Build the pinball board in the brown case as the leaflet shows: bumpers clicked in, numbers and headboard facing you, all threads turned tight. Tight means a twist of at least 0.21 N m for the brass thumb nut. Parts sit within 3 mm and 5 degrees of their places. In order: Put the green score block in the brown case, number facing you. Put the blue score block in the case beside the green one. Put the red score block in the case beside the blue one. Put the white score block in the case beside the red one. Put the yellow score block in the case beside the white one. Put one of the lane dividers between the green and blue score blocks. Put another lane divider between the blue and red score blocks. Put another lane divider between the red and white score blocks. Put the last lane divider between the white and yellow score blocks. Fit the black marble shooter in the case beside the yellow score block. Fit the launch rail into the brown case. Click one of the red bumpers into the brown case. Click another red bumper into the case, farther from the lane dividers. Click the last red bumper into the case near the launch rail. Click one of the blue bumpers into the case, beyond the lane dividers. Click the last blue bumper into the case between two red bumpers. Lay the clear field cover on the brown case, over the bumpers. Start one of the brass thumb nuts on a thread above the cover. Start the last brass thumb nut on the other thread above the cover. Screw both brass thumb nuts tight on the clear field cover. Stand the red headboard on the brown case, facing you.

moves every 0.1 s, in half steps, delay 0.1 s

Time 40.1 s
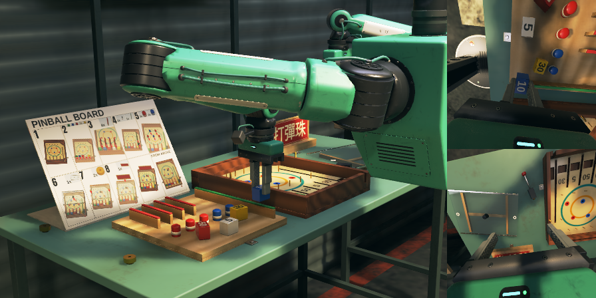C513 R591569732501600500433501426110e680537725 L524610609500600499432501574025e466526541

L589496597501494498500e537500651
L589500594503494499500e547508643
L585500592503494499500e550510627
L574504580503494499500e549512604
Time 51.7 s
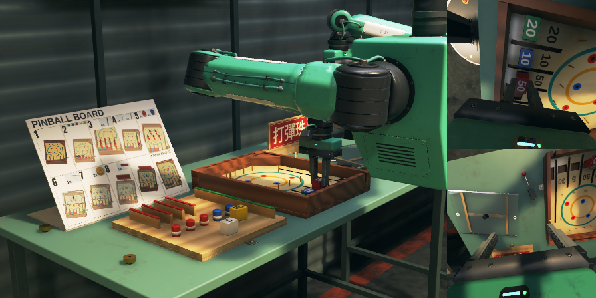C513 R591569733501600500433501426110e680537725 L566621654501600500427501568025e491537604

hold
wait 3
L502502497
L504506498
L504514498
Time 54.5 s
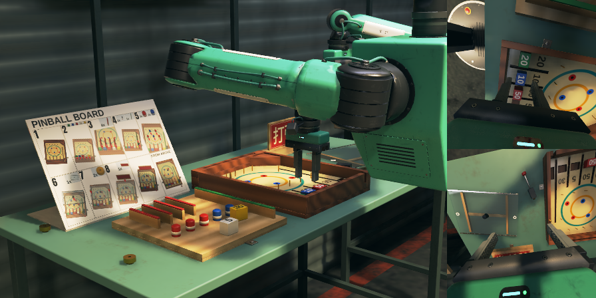C513 R591569733501600500433501426110e680537725 L553613640501600500427500568043e480530587

L403500393e447496352
L403500393e459494344
L403500393
L403502393
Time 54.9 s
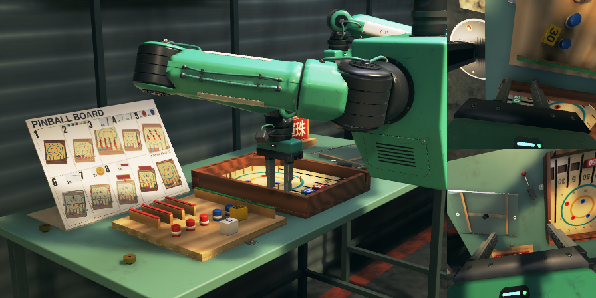C513 R591569733501600500433501426110e680537725 L532613618501600501426500568043e468528556

L402506395
L405510397e516510334
L418514410
L435514431
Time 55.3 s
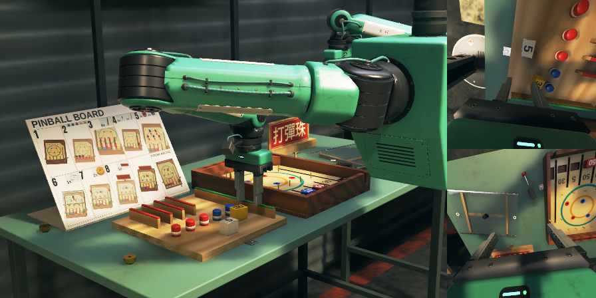C513 R591568732501600500433501426110e680537725 L511615596501600500426500568043e467530519

L459510456
L478504478
L493502493
hold
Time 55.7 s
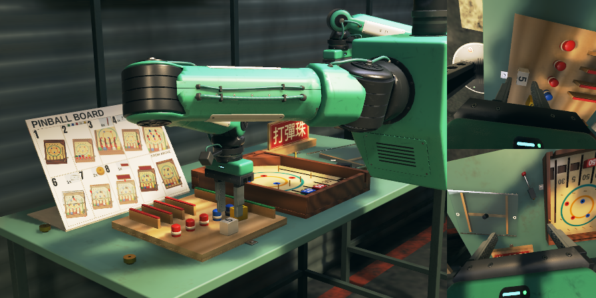C513 R591568732501600500433501426110e680537725 L502617586500600500427500568043e472533502

hold
L501498498
hold
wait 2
L502498501
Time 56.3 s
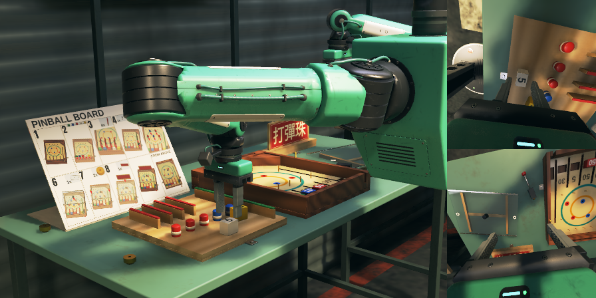C513 R591569732501600500433501426110e680537725 L501617586500600500426500568043e472533502

hold
hold
hold
L499506497
L499514497
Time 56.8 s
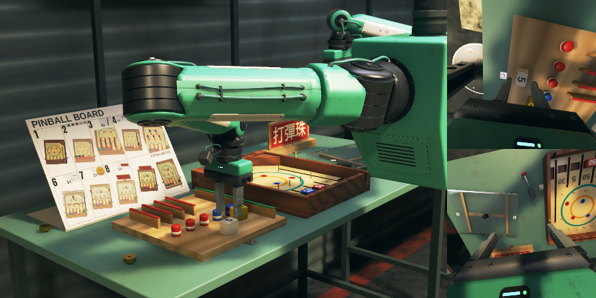C513 R591569732501600500433501426110e680537725 L501617586500600500426500568043e471533503

L501526496
L501532498
L501526498
L501514498
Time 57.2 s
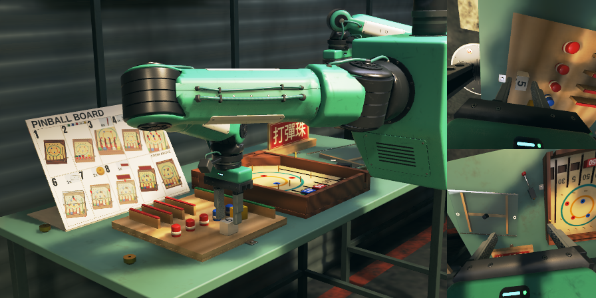C513 R591569732501600500433501426110e680537725 L501622586500600500426500568043e471535503

L501506498
hold
hold
L501498498500500500460
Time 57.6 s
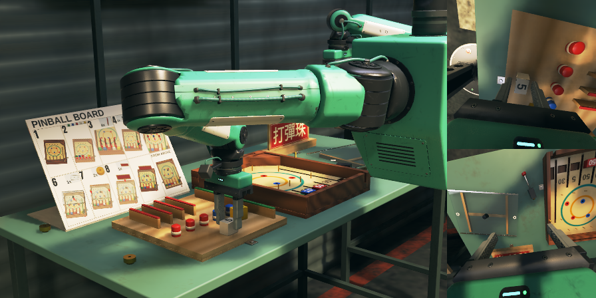C513 R591569732501600500433501426110e680537725 L501624586500600500426500568043e471536504

L501498498500500500460
L500498500500500500460
hold
hold
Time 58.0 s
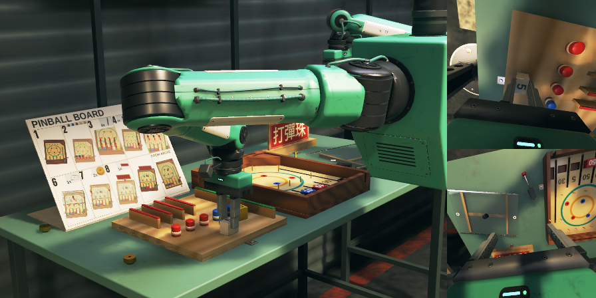C513 R591569732501600500433501426110e680537725 L501624586500600500426500568025e471536504

hold
L503492499
L506482502
L517462514e496480521
L531446530e491468547
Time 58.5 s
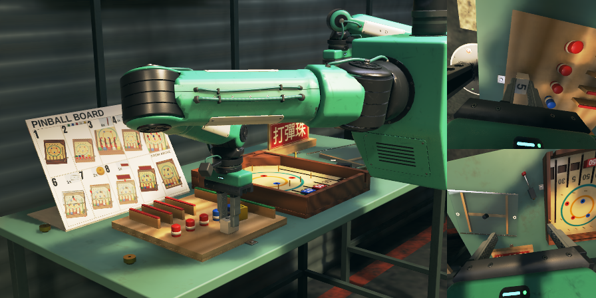C513 R591569732501600500433501426110e680537725 L502623586500600500426500568025e471535504

L555440555
L577444580
L590462596
L596482602e495476679
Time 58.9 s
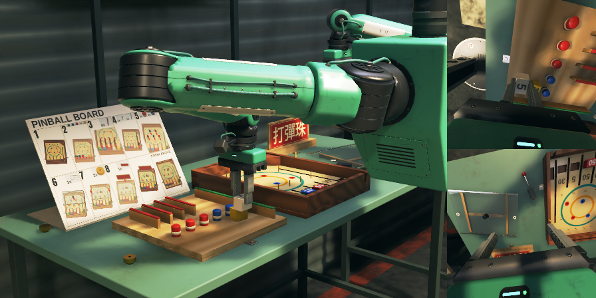C513 R591568732501600500433501426110e680537725 L512611597500600500426500568025e467528521

L598494603e509484679
L599498601e525496672
L600500602e538506664
L599500604e551508656
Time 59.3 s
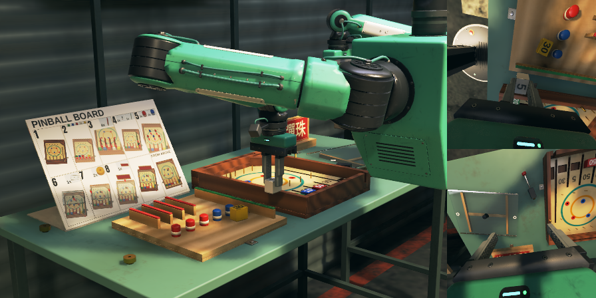C513 R591569733501600500433501426110e680537725 L533609619500600499427501568025e469525558

L596500604e561508643
L596500604
L598498603
L594500601
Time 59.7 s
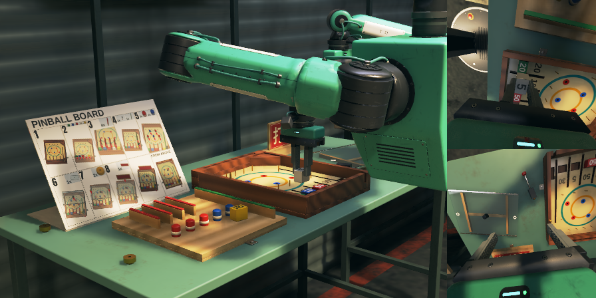C513 R591569733501600500433501426110e680537725 L554609641500600499427501568025e481526589

L584506591e577516594
L567516576
L543536548
L520556525
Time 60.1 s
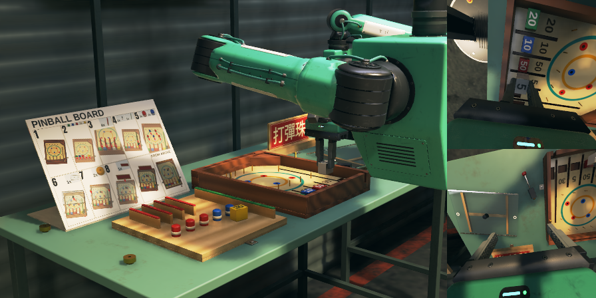C513 R591569733501600500433501426110e680537725 L572610660501600499427501568025e497529609

L503552509
L499532502
L499514497
hold
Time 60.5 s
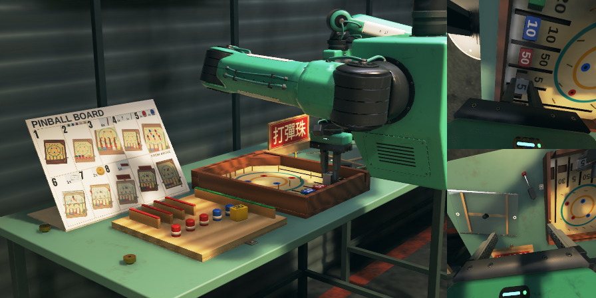C513 R590569732501600500433501426110e680537725 L575620664501600500426501568025e501536613

hold
hold
hold
hold
hold
L499498497
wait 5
L501502496
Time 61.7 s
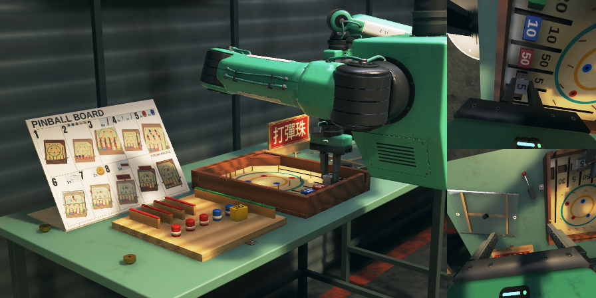C513 R591569733501600500433501426110e680537725 L575621664501600500426501568025e501536613

L502508494
L501516496
L499518497
L499516497
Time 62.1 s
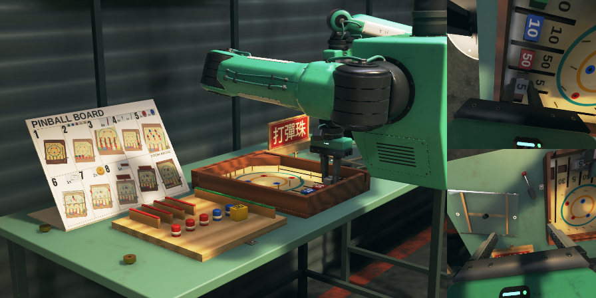C513 R591569733501600500433501426110e680537725 L575623663501600500426501568025e501538613

L499512497e503506502
L499506497e502500504
Re499502502
hold
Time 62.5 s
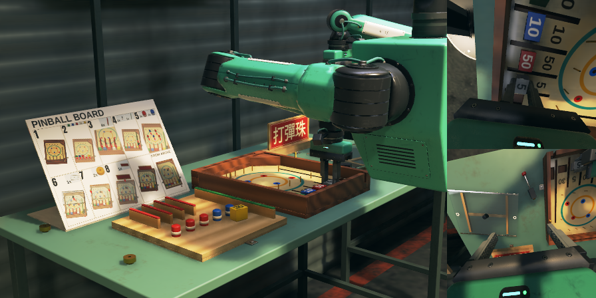C513 R591568733501600500433501426110e680537725 L575625663501600500426501568025e501539614

hold
R504496508500504500500 L501498498500500500510
R510496521500508500500 L501496498500500500509
R524498551500518500500 L501488498
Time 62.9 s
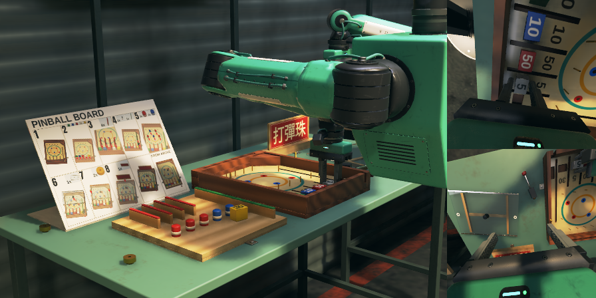C513 R591569734501600500432501427110e680537725 L575626663501600500426501568035e501538614

R535498581500528500500 L499476497
R543498595500534500500 L492456490
R540498591502532501500 L482440481500502500500
R529496565502522501500 L458448462500504500500
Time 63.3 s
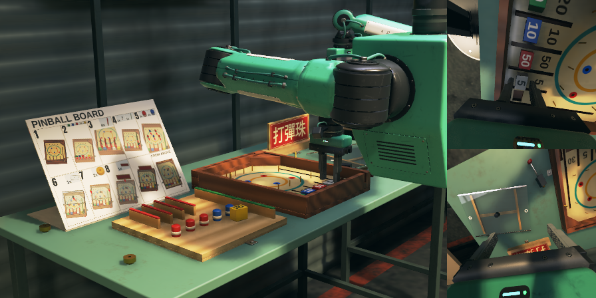C513 R598569751501600499419500442110e683538724 L574619662501600500427501568034e500536613

R516496534503512499500 L433468442500506500497e441472437
R507496512e497496501 L409486421500506500500e424476412
L395494412500508500500
L391498407500508500500
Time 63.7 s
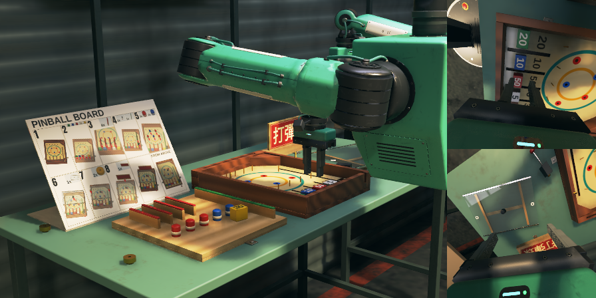C513 R602569758501600500414501449110e684538723 L558613650501600500430500571031e488529600

R501498496500500500500 L390500406499508502500
L390500406497508501500e438490365
L391500407497508501500e450490362
L390502408500508500500e462496355
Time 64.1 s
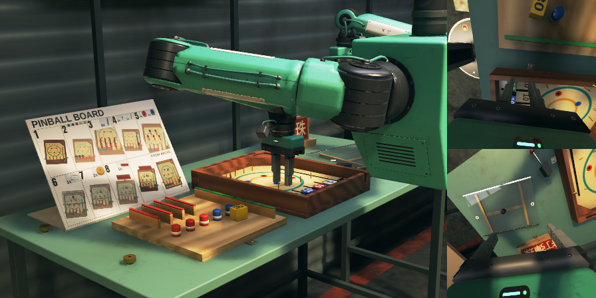C513 R602569758501600500414501449110e684538723 L535613631501600500434501575031e473528573

L392508410500508500500e471504351
L403512419499508502500e482508368
L423516432499506502500e493512397
L449512457
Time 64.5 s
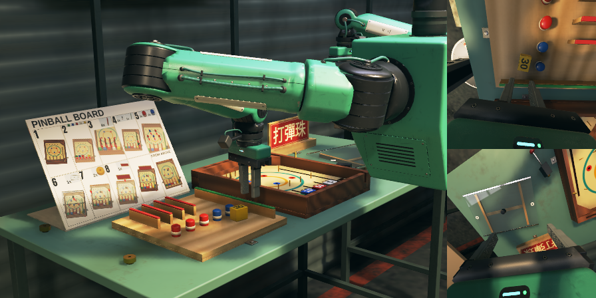C513 R602568758501600500414501449110e684538723 L513616613501600500438500579031e466528542

L472506477
L489502491
hold
L501500498500502500500
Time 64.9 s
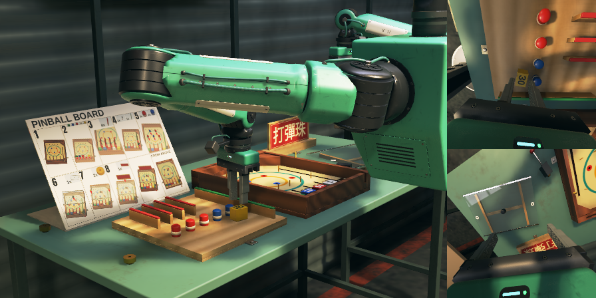C513 R602569758501600500414501449110e684538723 L508617609500600500439500579031e466529532

hold
L499498497500500500500
hold
L501498498
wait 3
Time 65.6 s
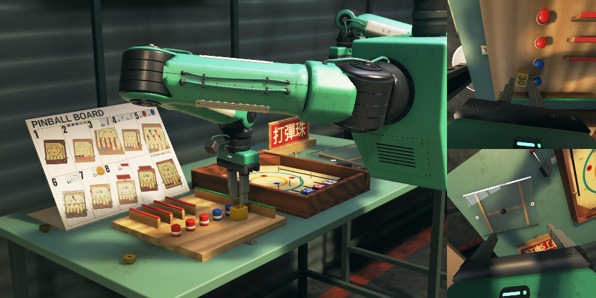C513 R602569758501600500414501449110e684538723 L508617609500600500439500580031e466529532

L501506498
L500514500
L500526500
L501532498
L499528497
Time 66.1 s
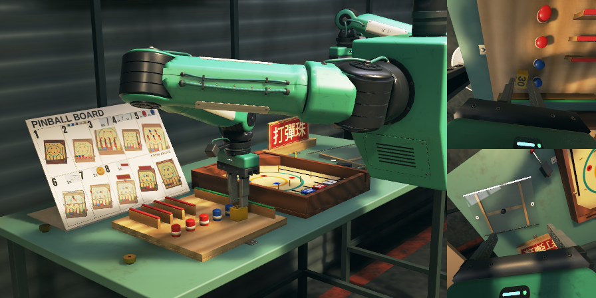C513 R602569758501600500414501449110e684538723 L508620609500600500440500580031e466531533

L499516497
hold
hold
hold
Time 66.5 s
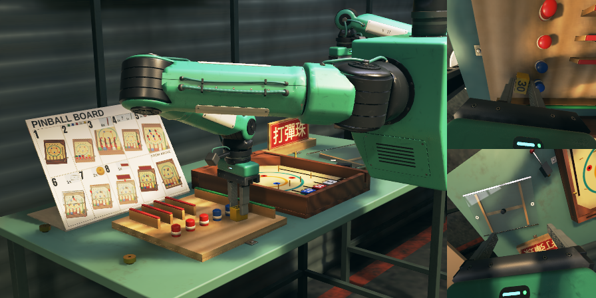C513 R602569758501600500414501449110e684538723 L508624609500600500439501580031e465533534

L499498497500500500469
hold
hold
hold
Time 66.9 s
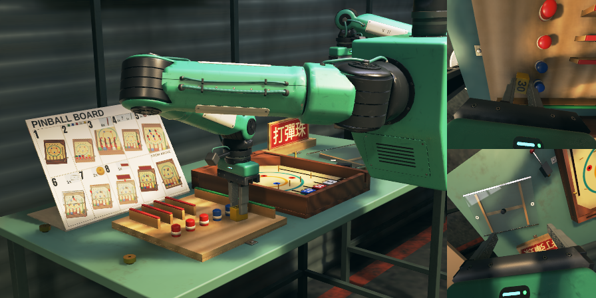C513 R602569758501600500414501449110e684538723 L508624609500600500439501580025e465533534

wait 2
L501490498
L501480498
L505458503e502474501
L515442510e504464512
L536438529500498500500
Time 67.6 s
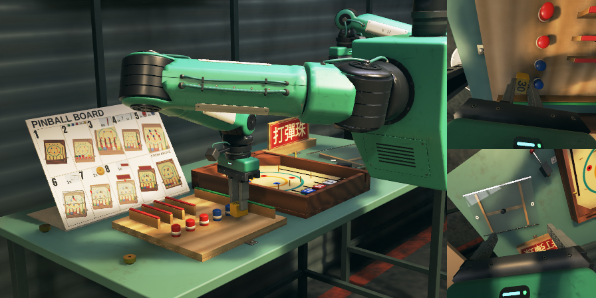C513 R602569758501600500414501449110e684538723 L508620610501600500439501580025e466531533

L562448548500496500500
L584466569500494500500
L599486582500494500500e522488644
L607498588500494500500e535494655
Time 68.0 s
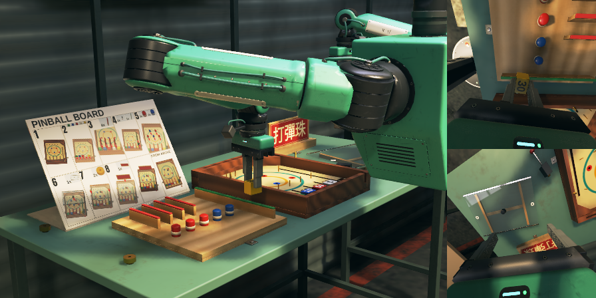C513 R602568758501600500414501449110e684538723 L520609619500600500437500578025e467525548

L611498590500492500500e547502653
L609498589501492498500e554508639
L608498590503492499500e564506631
L608500590503492499500e573512625
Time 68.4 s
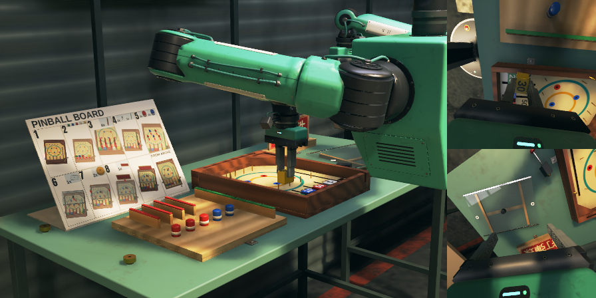C513 R602569758501600500414501449110e684538723 L543609639500600499433501574025e477524580

L608500590503494499500e582518619
L608498590503494499500e587516608
L605500588503492499500e592516597
L594504579501492498500e586520581
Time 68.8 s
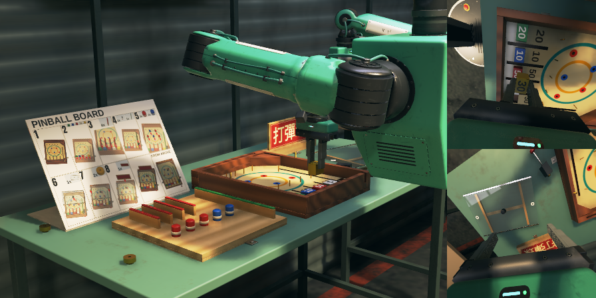C513 R602569758501600500414501449110e684537723 L566609658500600499430501571025e494526605

L575514564e574524563
L547536541503498499500
L523556523503498499500
L507550507
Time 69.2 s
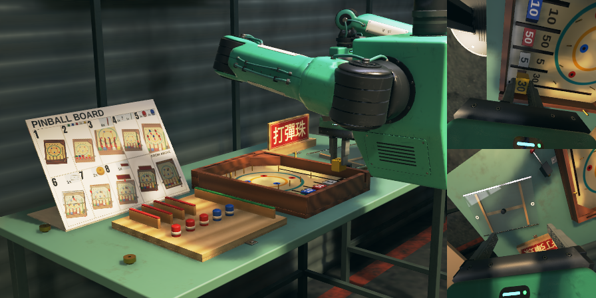C513 R602569758501600500414501449110e684537723 L583613672501600499427501568025e509531619

L499532502
L497514498
hold
hold
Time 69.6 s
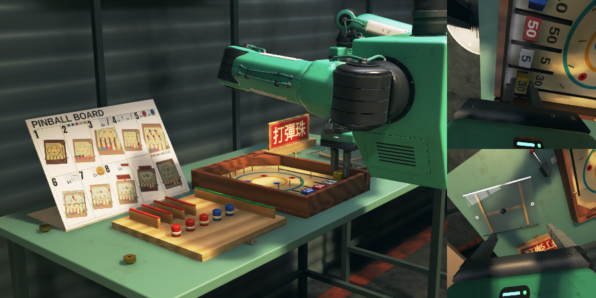C513 R602569758501600500414501449110e684537723 L584621673501600500426501568025e511536621

hold
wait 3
L502502497
L502506497
L501514498
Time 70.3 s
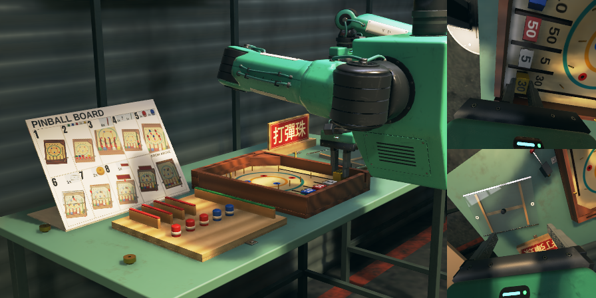C513 R602569758501600500414501449110e684537723 L584621673501600500427501568025e511536621

L499518497
L499518497
L499512497
L501506498
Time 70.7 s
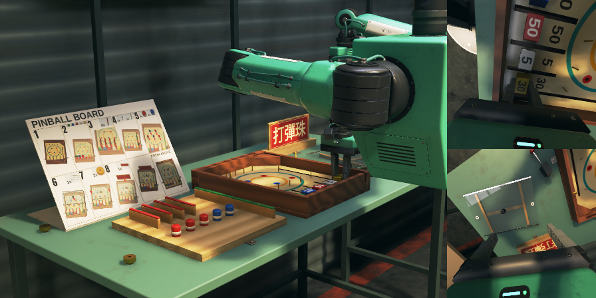C513 R602569758501600500414501449110e684537723 L584624673501600500427501568025e511538621

hold
hold
L499498497
L499498497500500500510
L499498497500500500509
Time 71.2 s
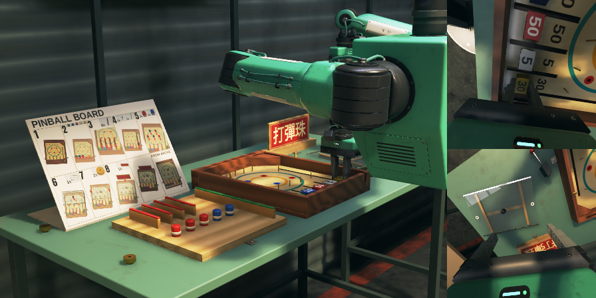C513 R602569758501600500414501449110e684537723 L584625673501600500427501568025e512539621

hold
hold
hold
L501490498
L499480497
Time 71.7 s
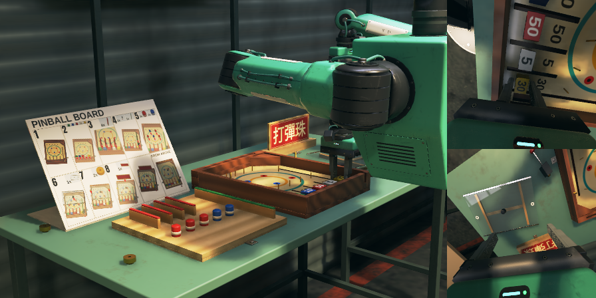C513 R602569758501600500414501449110e684537723 L584625673501600499427501568034e511539621

L494458494502498501500e494470494
L485442490500494500500
L460446481500484500500
L431464471500472500491
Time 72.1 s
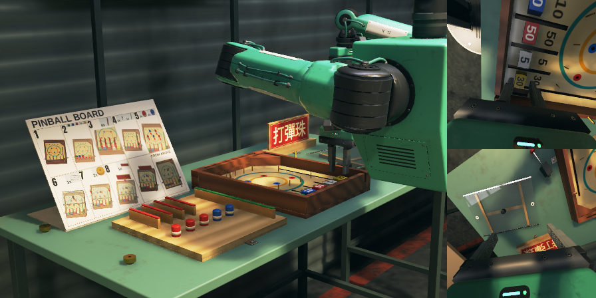C513 R602569758501600500414501449110e684538723 L582616672501600500424501566034e510534620

L401482458500462500500
L382494451500454500500e416484423
L372498447500450500500e418486414
L372498447500448500500e422488408
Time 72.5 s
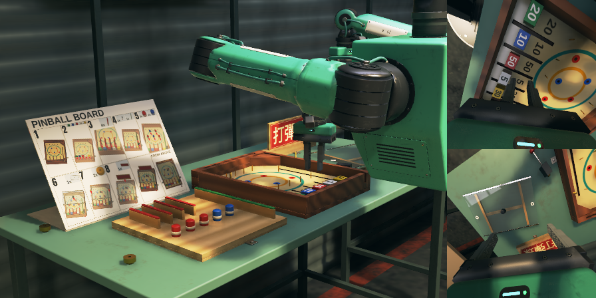C513 R601568758501600500414501449110e684538723 L560613664501600500409501541025e495529607

L371500446500448500500e430492403
L369498447500448500500e438494402
L371498448500448500500e443498398
L372498447498450499500e452498399
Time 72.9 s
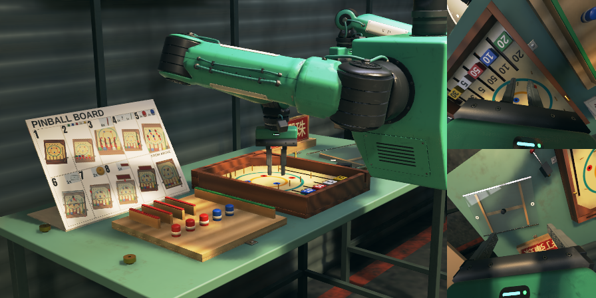C513 R602569758501600500414501449110e684538723 L532613653501600501400501504025e479527586

L370498446499450502500e461496403
L369498447499448502500e467500404
L371500448500448500500e472506405
L372502447500450500500e479508412
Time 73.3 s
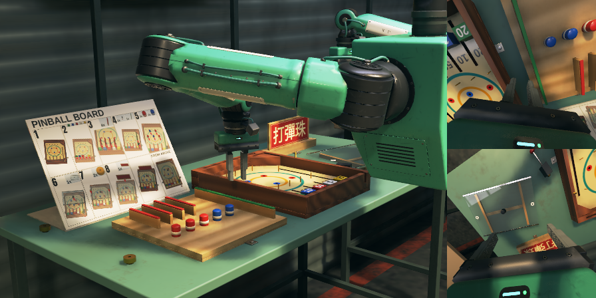C513 R602569758501600500414501449110e684538723 L505614643501600500406501467025e470526564

L372508447499450502500e484512422
L377512450499452502500e489514433
L396516458500458500500e494510448
L418516468500468500500
